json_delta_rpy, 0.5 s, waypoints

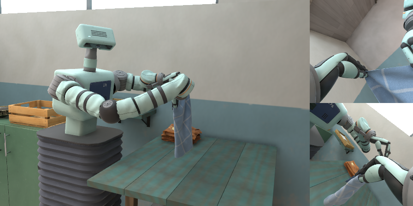R 514 -24 1094, -17 38 -91, -37 83 42, 0, tips 11 32 106, 18 40 105, 4 43 106. L 521 92 1184, 81 6 -58, -57 -5 -82, 0, tips 13 -35 106, 20 -41 105, 3 -40 106. Base. Camera 935 -1215 1324, -39 90 -16, 91 40 3

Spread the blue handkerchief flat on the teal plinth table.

{"right": {"position": {"x": 0.3, "y": 1.7, "z": -0.1}, "rotation": {"roll": 0.1, "pitch": 0.0, "yaw": 0.0}, "thumb": {"thumb_x": 2.0, "thumb_y": 4.5, "thumb_z": -2.0}, "index": {"index_x": -0.5, "index_y": 3.5, "index_z": 0.0}, "middle": {"middle_x": 0.0, "middle_y": 4.0, "middle_z": -0.5}}, "left": {"position": {"x": -0.1, "y": 0.2, "z": 0.2}, "thumb": {"thumb_x": 1.0, "thumb_y": -14.4, "thumb_z": -4.9}, "index": {"index_x": -2.6, "index_y": 8.4, "index_z": -2.7}, "middle": {"middle_x": 1.0, "middle_y": 4.2, "middle_z": -2.5}}}
